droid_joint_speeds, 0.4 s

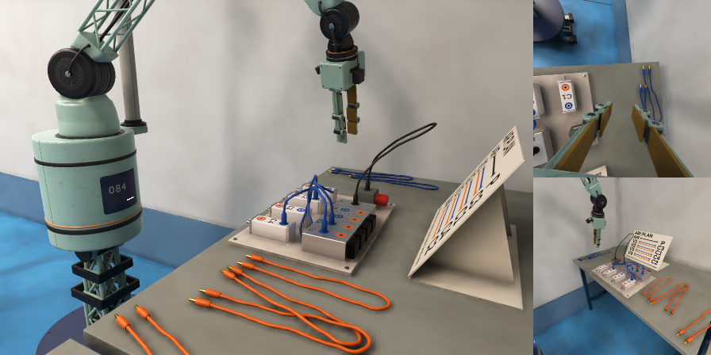R joints -26 37 107 35 32 10, 702 436 1007, 1 34 -94, 24 91 34, 50. Torso joints 155. Base. Camera 1077 -735 1208, -48 83 -29, 87 50 0

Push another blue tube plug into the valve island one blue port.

[0.02, 0.32, -0.60, -0.07, 0.90, 0.37, 0.72, 0.000, 0.000, 0.000, 0.000]
